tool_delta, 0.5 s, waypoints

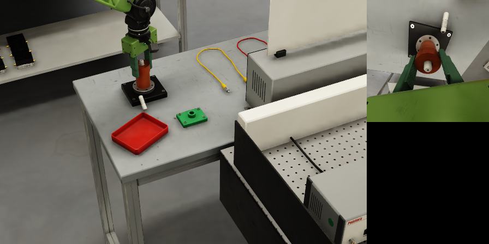R -164 1105 1586, 0 100 0, -64 0 -77, 49. Camera 1191, -2 64 77, 100 3 0

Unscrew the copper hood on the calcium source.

R500500499500500408490
